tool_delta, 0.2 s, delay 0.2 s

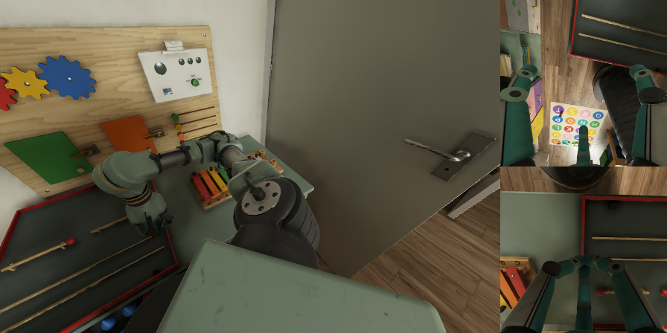R -278 489 264, 0 100 1, -100 0 -8, 0, tips 0 -6 147, 7 5 147, -7 5 147. L -563 301 -51, 0 100 0, 27 0 96, 142, tips 0 82 147, 71 -41 147, -71 -41 147. Base. Head -75 41. Camera 591, 0 66 75, 100 0 0

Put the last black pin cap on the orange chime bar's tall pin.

R599514518500500503500t500505498i496497498m504497497 L500500500500500500500 B500500500 E501500
